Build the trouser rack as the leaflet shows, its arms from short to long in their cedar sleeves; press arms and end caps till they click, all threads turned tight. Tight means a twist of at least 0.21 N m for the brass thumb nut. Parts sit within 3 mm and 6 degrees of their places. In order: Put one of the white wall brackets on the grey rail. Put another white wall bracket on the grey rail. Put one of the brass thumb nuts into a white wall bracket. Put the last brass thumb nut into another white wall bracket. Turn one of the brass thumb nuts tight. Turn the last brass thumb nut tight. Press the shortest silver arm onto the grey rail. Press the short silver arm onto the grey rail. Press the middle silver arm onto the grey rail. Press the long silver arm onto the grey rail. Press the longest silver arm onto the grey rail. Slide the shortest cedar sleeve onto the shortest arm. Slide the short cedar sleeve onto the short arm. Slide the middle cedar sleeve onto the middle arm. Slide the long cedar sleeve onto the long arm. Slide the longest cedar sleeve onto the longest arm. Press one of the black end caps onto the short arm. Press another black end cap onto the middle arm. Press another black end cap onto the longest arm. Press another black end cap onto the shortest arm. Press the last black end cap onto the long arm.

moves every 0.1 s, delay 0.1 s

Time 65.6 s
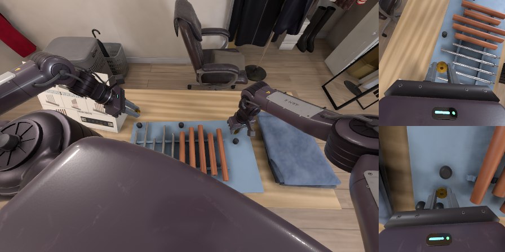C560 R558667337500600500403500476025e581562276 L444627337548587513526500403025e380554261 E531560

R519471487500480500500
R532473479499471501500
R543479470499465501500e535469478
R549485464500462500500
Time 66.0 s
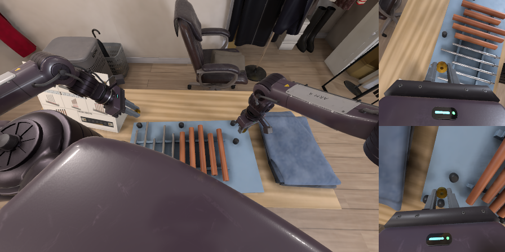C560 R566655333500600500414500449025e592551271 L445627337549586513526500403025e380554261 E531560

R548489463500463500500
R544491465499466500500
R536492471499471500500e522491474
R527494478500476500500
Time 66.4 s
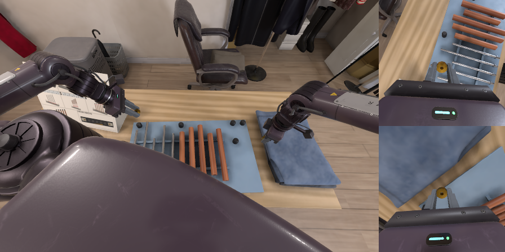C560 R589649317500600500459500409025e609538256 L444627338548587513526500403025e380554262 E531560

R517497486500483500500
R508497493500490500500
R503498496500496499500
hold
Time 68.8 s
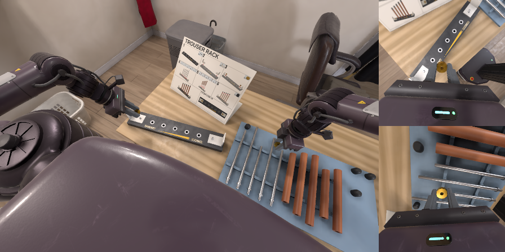C560 R596648311501600500480500402025e609537254 L444627337549586513526500403025e376554258 E531560

B467544550
B471539545
B475534540
B479529533
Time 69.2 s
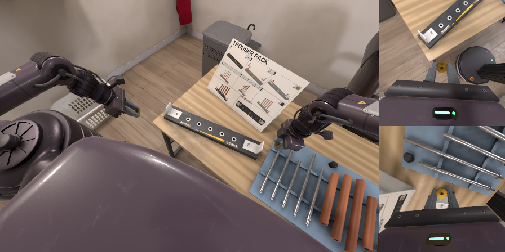C560 R596648311501600500480500402025e611537253 L445627338549586513526500403025e378554260 E531560

B484523526
B489516518
B494509510
hold
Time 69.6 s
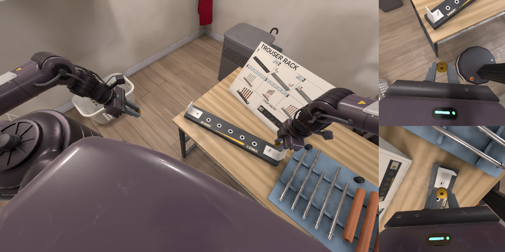C560 R596648312501600500480500402025e613537252 L445627338549586513526500403025e381555262 E531560

hold
hold
hold
hold
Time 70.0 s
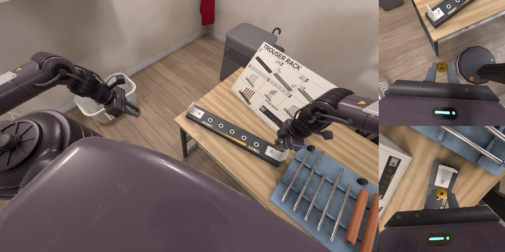C560 R596649312500600500480500402025e612537252 L444627338548587513526500403025e379554262 E531560

hold
hold
hold
R502501499
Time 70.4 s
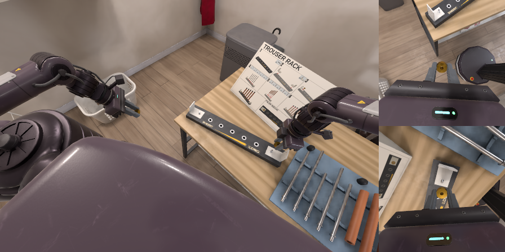C560 R595648312501600500480500402025e612537252 L444627338548587513526500403025e380554262 E531560

R503504499
R503513498
R503522496
R503521496
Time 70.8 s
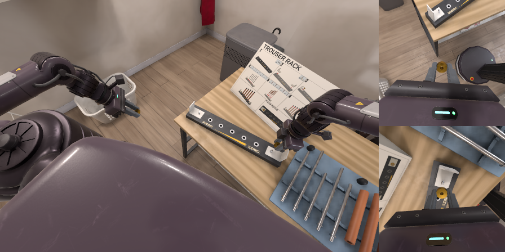C560 R596653312500600500480500402025e612540253 L444627338548587513526500403025e380554262 E531560

R502513497e502512499
hold
R500501498
hold
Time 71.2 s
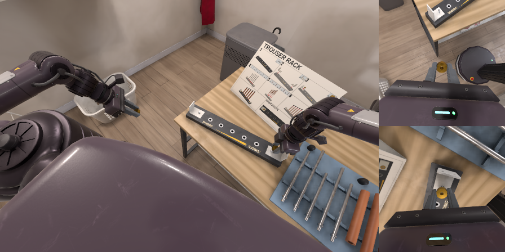C560 R597657311500600500480500402025e612543253 L444626338548587513526500403025e380554261 E531560

hold
R500499499
hold
R500501499
R500505499501499500500
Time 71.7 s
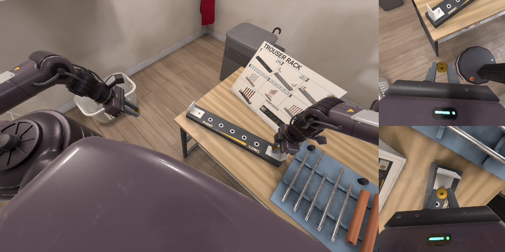C560 R597657311500600500480500402025e612543253 L444626338548587513526500403025e380554262 E531560

R500507499
R500506499
R500505499
R500505499
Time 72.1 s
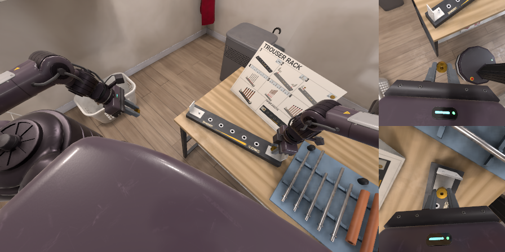C560 R597660311500600500481500402025e612545253 L444626338548587513526500403025e380554262 E531560

R500504499
hold
hold
hold
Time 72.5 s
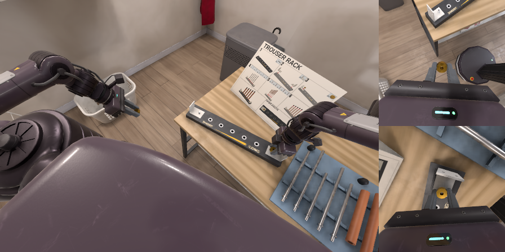C560 R597662311500600500481500402025e612545254 L444626338548587513526500403025e380554262 E531560

L503496502
L509492507
R501499499 L520493515500500501500
L530495522499499503500
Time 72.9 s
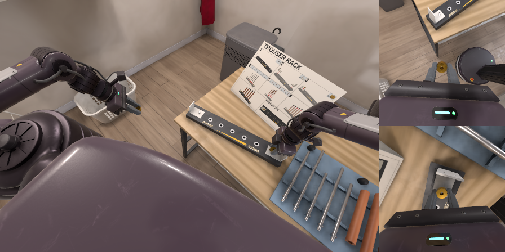C560 R597661311500600500481501402025e612545254 L449624342548587513526500403025e380554268 E531560

L536499525499497505500
L539502525499495507500
L539504522498492507500
L539505518498491507500
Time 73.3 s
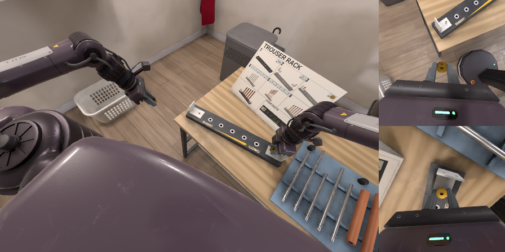C560 R597661311500600500481500402025e612545253 L465625353539591513533499406025e385551293 E531560

L538507515498491507500
L538508513498491507500e537489552
L538509511497491507500e542488550
Re498500502 L537511509497490507500e547490546
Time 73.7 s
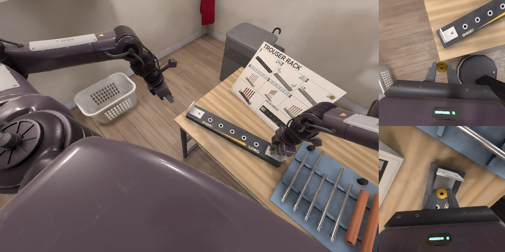C560 R597663311500600500481500402025e611546254 L481631360526596513546499411025e400548316 E531560

L537513507496490507500
L537514506496490507500
L537517503496489507500
L537520502495489507500
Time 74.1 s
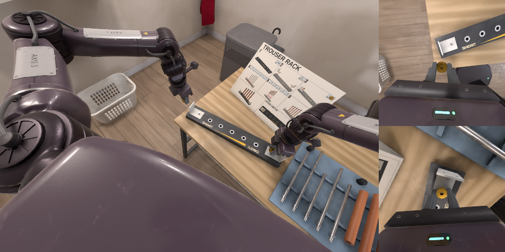C560 R596663311500600500481500402025e611546253 L498638363514599510560499420025e422547331 E531560

L535526500495489507500
L532530499495489507500e560512514
L522531498495491506500
L513527498497493504500
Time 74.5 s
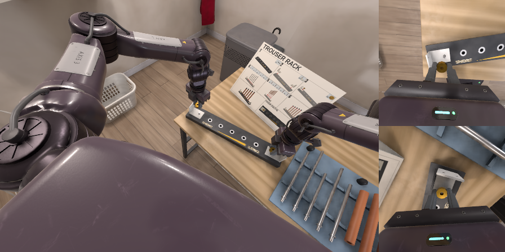C560 R596662311500600500481500402025e611546253 L511651364502600502572500431025e445551338 E531560

L505520497498495502500
L500512498
L499505499
hold
